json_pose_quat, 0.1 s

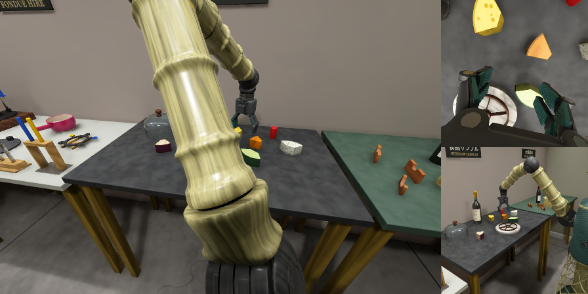R 232 -836 123, 1 2 -100, -97 23 -1, 89. Base. Head -70 32. Camera 80 -85 492, 29 -80 -53, -94 -34 0
{"arm": {"position": [0.232, -0.836, 0.123], "rotation": [0.010, -0.619, 0.786, 0.002], "gripper": 0.089}, "base": [0.000, 0.000, 0.000], "head": [-1.227, 0.552]}

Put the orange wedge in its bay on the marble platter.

{"arm": {"position": [0.202, -0.871, 0.101], "rotation": [0.005, -0.548, 0.837, 0.003]}}
